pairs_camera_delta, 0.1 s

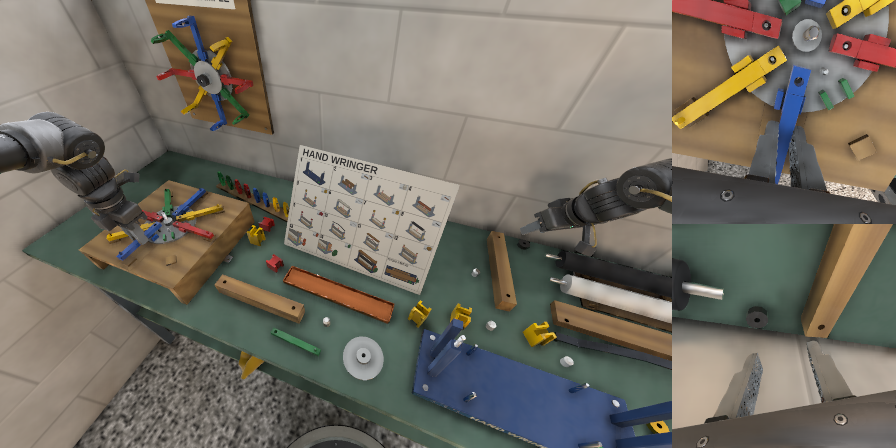R 541 14 741, -6 30 95, -99 10 -9, 46. L -509 36 704, 0 68 73, 93 26 -25, 13. Base. Head 0 47. Camera 662, 0 -68 -73

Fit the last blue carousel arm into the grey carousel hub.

R: position x=+24 y=+11 z=+19 rotation rx=+0.5 ry=+5.3 rz=+5.0 | L: position x=-1 y=+0 z=+1 grip=-13 | base forward=+0 left=+0 turn_left=+0.0
